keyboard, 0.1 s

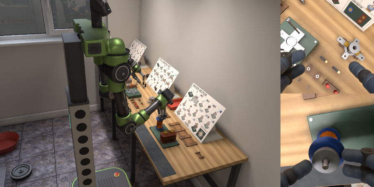R 174 951 1447, -2 100 4, 28 5 -96, 38, tips 0 -28 129, 12 27 131, -12 27 131. L 18 849 1894, 28 91 32, 82 -6 -57, 64, tips 0 41 145, 12 -40 147, -12 -40 146. Base. Camera 1074, 1 47 88, 100 -3 0

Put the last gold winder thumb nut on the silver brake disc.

R> a1 r11 L> f1 w10 i2 x9 thumb 0 -8 0 index 0 9 0 middle 0 8 0
